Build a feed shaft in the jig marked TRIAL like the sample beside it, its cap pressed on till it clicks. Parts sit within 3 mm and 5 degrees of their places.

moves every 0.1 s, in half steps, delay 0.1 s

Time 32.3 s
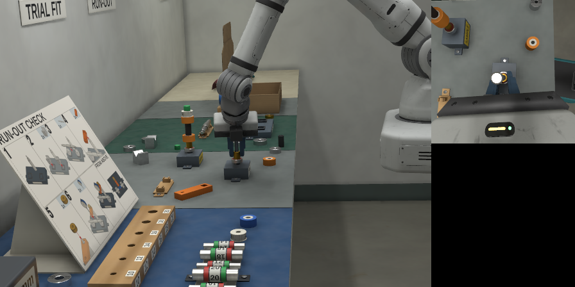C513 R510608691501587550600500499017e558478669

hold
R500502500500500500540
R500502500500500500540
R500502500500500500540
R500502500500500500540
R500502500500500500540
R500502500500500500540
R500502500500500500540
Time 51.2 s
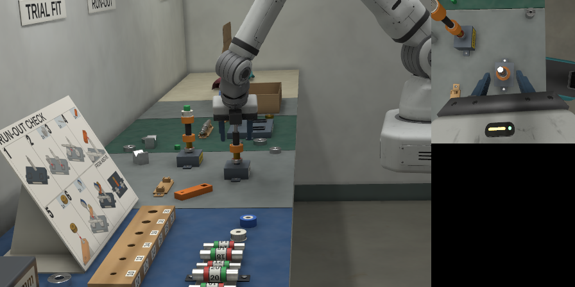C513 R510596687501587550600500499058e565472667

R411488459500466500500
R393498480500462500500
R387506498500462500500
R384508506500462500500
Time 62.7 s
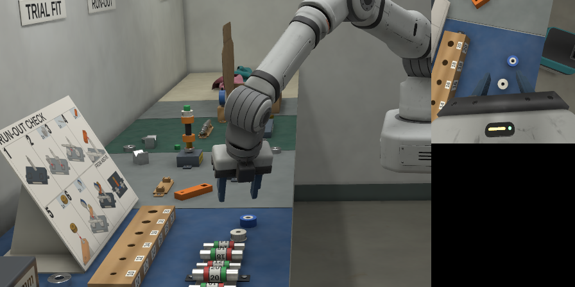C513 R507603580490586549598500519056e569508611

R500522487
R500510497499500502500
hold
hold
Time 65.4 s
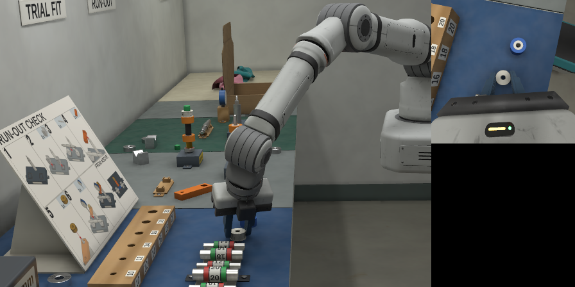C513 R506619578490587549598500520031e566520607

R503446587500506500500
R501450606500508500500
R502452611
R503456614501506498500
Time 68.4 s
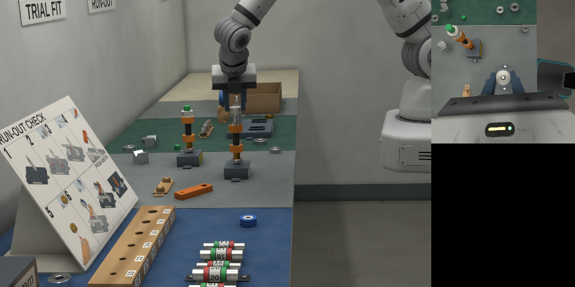C513 R510578691501587550600500498031e576463671

R500534500
R500530500
R501518498
hold
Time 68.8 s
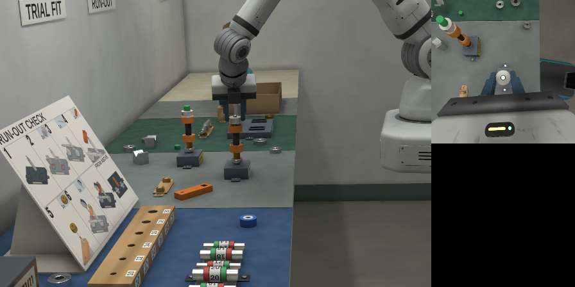C513 R510585691501587550600500498031e572466670

hold
hold
R500500500500500500522
hold
hold
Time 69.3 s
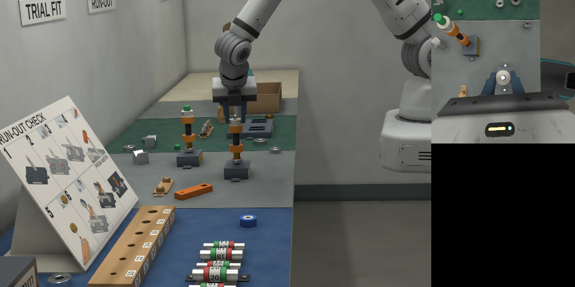C513 R510585691501587550600500498031e572466670

hold
hold
hold
R500496500
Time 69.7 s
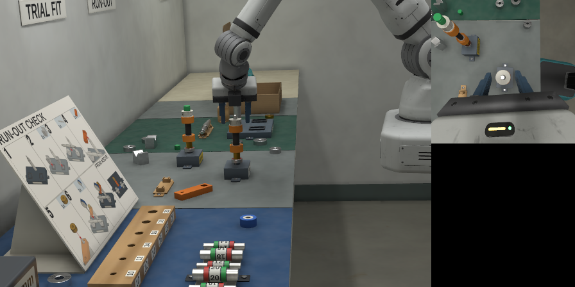C513 R510585691501587550600500498053e572466670

R500476500
R498452503
R490428520500504500500
R480422540500506500500
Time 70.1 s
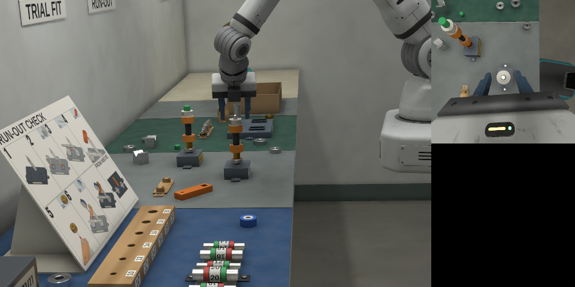C513 R510581691501587550600500498053e574464671

R466438567500508500500
R454460585500508500500
R446484597501508498500
R443498600500508500500
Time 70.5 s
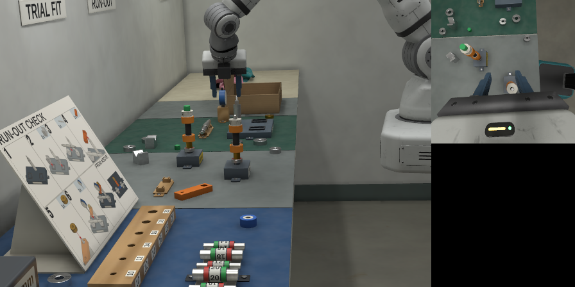C513 R504569703503587549600500494053e576462676

R446506599502508501500
R446508599502508501500
R446510599502508501500
R444512598500508500500
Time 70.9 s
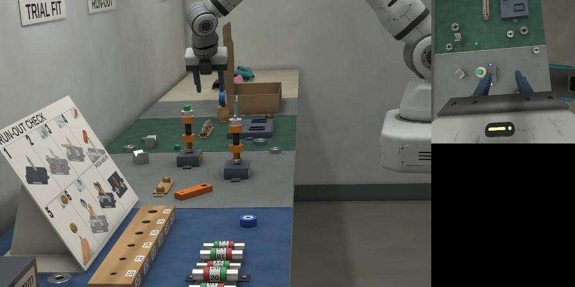C513 R493569723506587549599500488053e568469685

R446512599500508500500
R446512597502508501500
R446514597502508501500
R446516597502508501500
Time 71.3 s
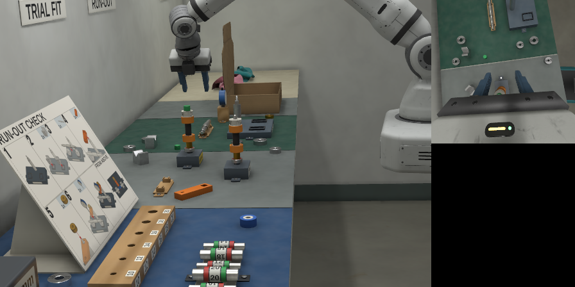C513 R482572742509587549598500482053e558480695

R448528596502508501500
R452540589502508501500
R458562576500508500500
R465580564500508500500
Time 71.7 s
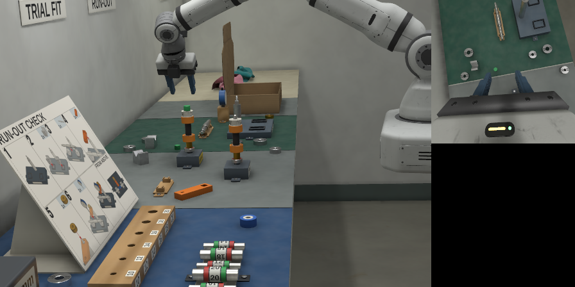C513 R472577761512587548597500476053e548497705

R474596545502508501500
R483600530502508501500
R493592512502506501500
R499578504502504501500
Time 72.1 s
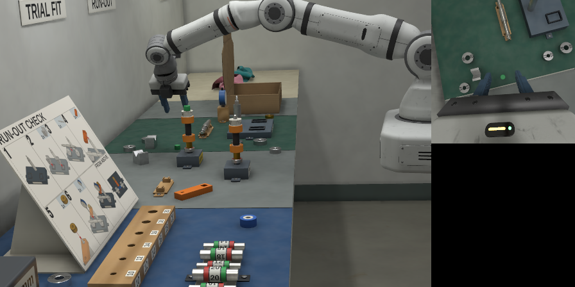C513 R466595771515587547596500471053e541519712

R500554500502502501500
R498536499
R498518499
hold
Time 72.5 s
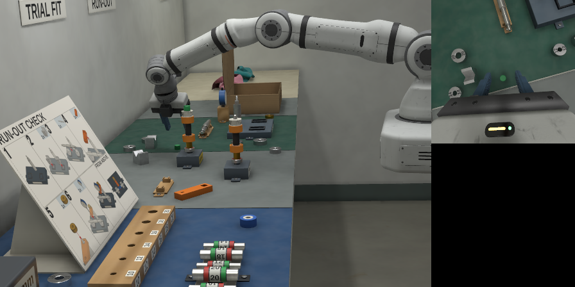C513 R466607772516587548595500468053e539528713

hold
hold
hold
R497516500500500500484
R497536500
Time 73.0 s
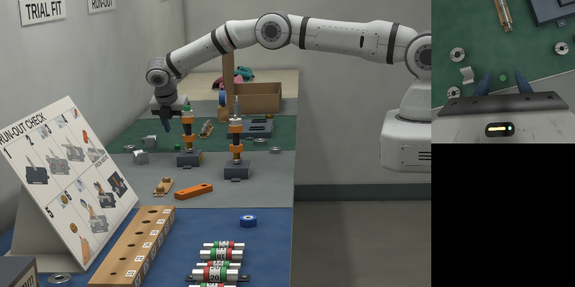C513 R466608772516587548595500469053e539528713

R497552500
R497550500
R498540499
R498528499
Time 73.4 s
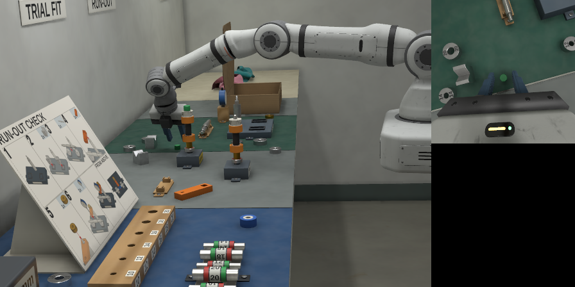C513 R465616772516587548595500468037e538536713

R500512500
hold
hold
hold
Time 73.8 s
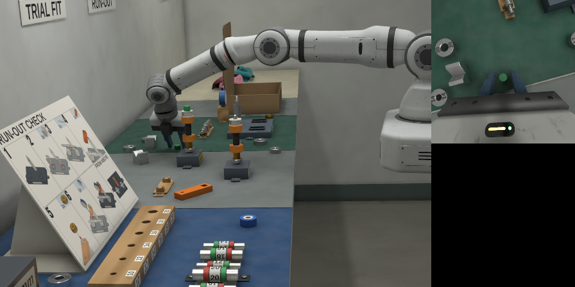C513 R465620772516586548595500469037e538539713

hold
R500500500500500500463
hold
hold
R501498498
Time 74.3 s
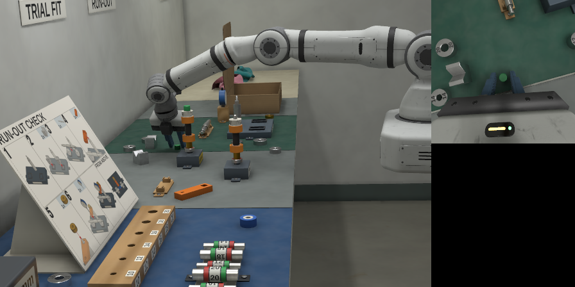C513 R465620772516587548595500469025e538539713

hold
hold
R500488500
R500466500
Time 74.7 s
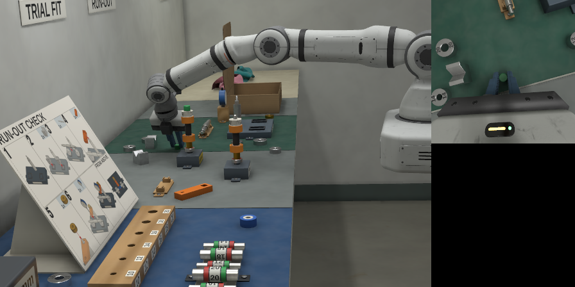C513 R465620772516586548595500469018e538539713

R500434500
R501408498498496499500
R504392495498492499500
R507386490500492500500
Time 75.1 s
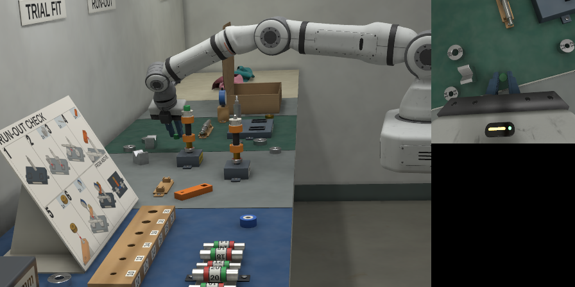C513 R465609772515587548595500469018e539530713

R514388478500492500500
R520394463500492500500
R531408445500492500500
R540422430500492500500
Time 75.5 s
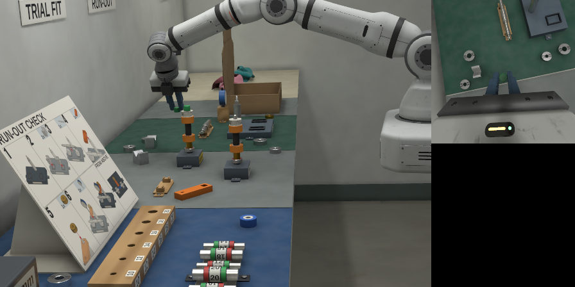C513 R467587768512587548597500475018e544509709

R546442417500492500500
R551460408498492499500
R556478405498492499500
R556488402498492499500
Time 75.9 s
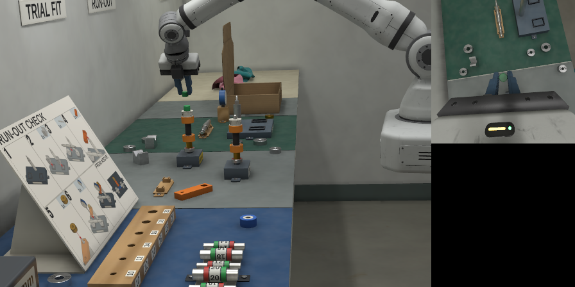C513 R476575752509587549598501481018e553488700

R557492400500492500500
R557492400500492500500
R557494400498492499500
R556494402498492499500
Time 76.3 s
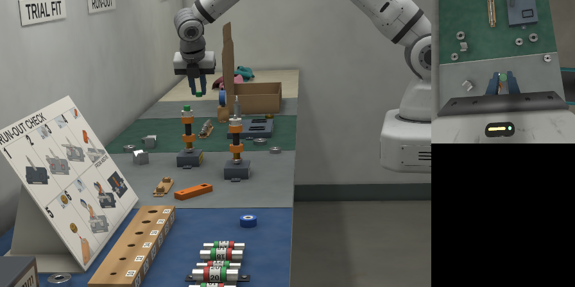C513 R487573732506586550599501487018e562474690

R556494402498492499500
R556494402500492500500
R556496402498492499500
R556500402498492499500
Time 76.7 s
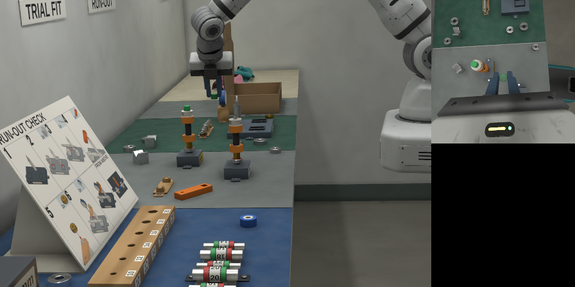C513 R498571712503587550600501493018e571466681

R550506410498494499500
R542514424500496500500
R529522447
R516526472498498499500
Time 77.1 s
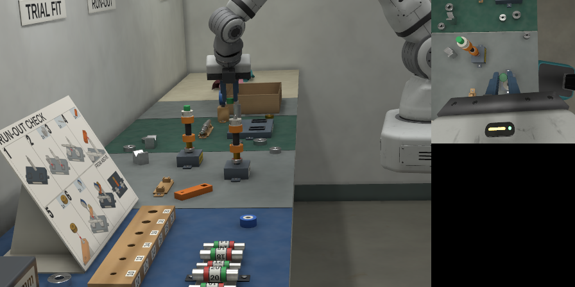C513 R508572695501587550600501497018e578461673

R506520489
R501512498
hold
hold
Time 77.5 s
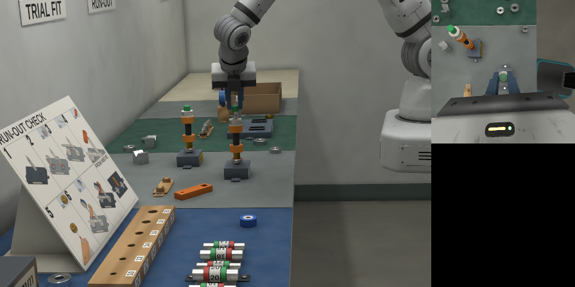C513 R510576691501587550600500498018e577462671

hold
hold
R500508503
R500516503
R500522503
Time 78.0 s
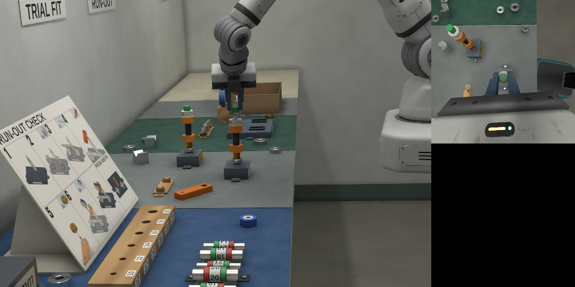C513 R510577691501587550600500498018e577462671

R499522502
R500520500
R500518500
R500514500
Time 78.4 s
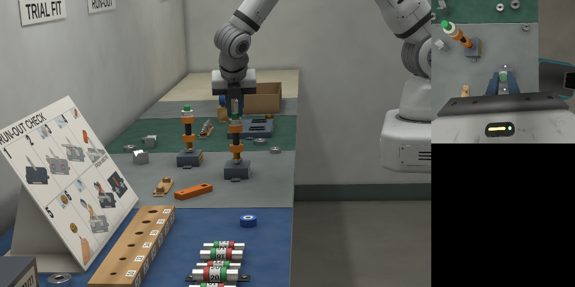C513 R510581691501587550600500498018e574464671

R500512500
R500504500
R502496501
R502490501
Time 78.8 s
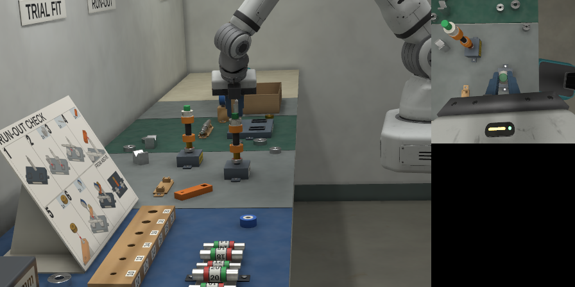C513 R510581691501587550600500498018e574464671

R500484500500500500500
hold
hold
R500498500
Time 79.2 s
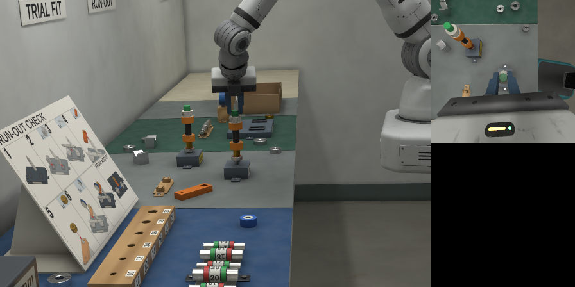C513 R510579691501587550600500498018e575463671

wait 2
R500502500
R500508500
R502510501
R502508501
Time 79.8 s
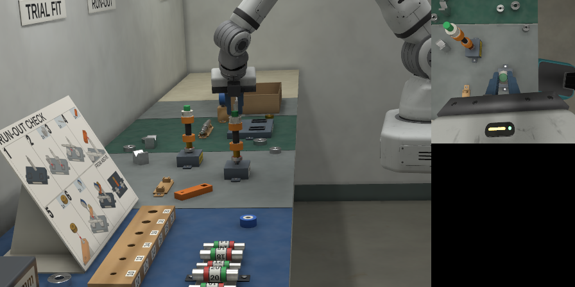C513 R510580691501587550600500498018e575464671

R500504500
R501500498
hold
hold
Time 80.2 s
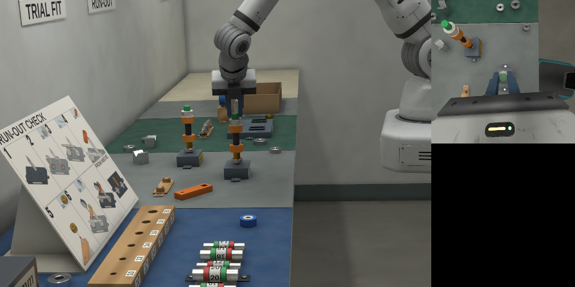C513 R510581691501587550600500498018e574464671

R500500500
R500500500500500500532
hold
hold
hold
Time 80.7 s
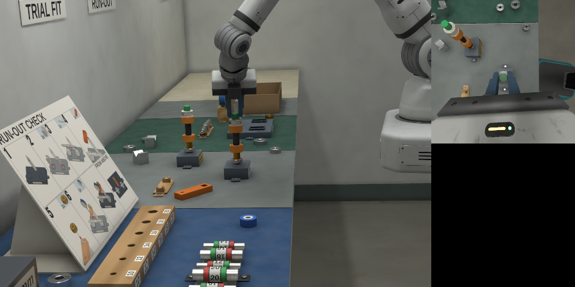C513 R510581691501587550600500498022e574464671

hold
R500500500
hold
hold
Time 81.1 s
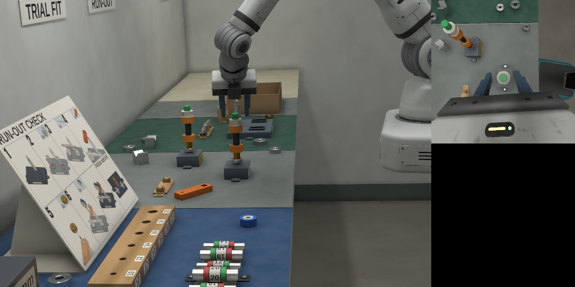C513 R510581691501587550600500498050e574464671

R500488497
R500468490
R501444476
R502430454
R500430443
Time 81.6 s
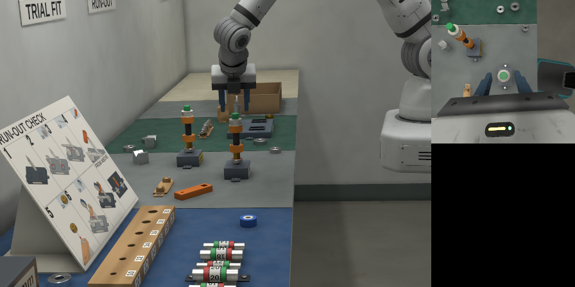C513 R510576689501587550600500498050e577462670

R500438443
R501454456
R498468469
R500484483
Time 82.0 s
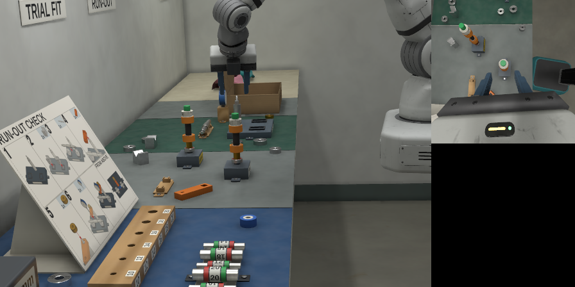C513 R510563679500587550600500498050e583459667

R500494493
R501498498
hold
hold
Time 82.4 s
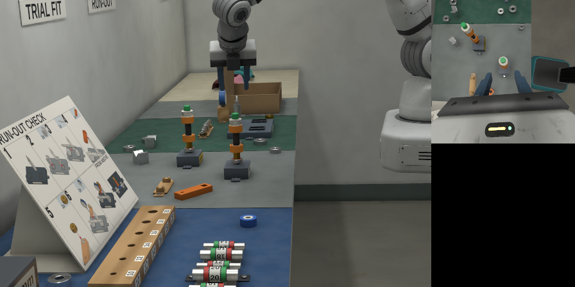C513 R510561676501587550600500498050e584458666

hold
hold
hold
hold
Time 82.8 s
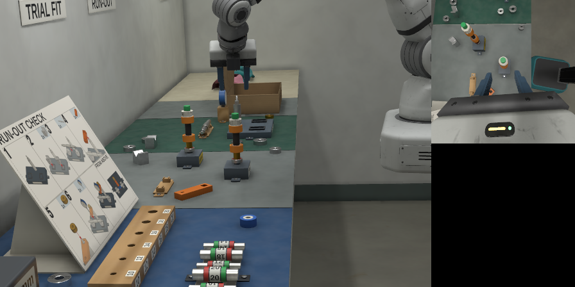C513 R510561676501587550600500498050e584458666

hold
hold
hold
hold
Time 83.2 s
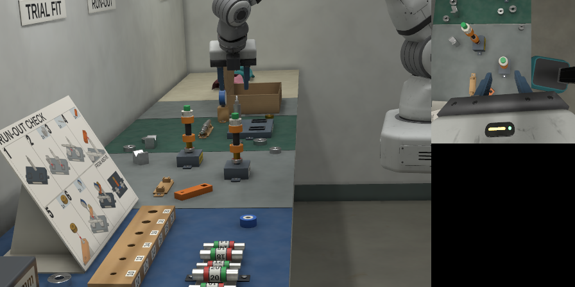C513 R510561676501587550600500498050e584458666

done
